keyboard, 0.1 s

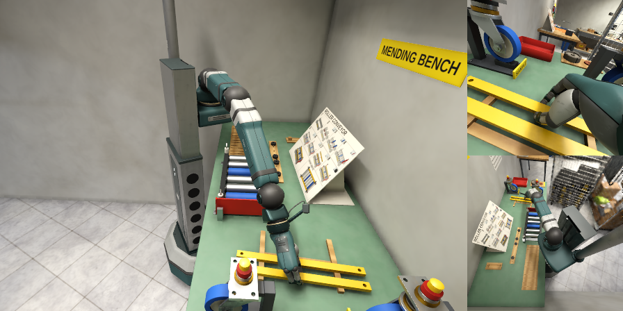R 200 629 391, 45 89 -8, -20 2 -98, 8, tips 15 29 124, 16 62 125, 6 44 71. Base. Camera 654, 1 52 86, 100 -2 0

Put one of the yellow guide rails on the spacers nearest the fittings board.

> r7 x8 middle 0 0 -1
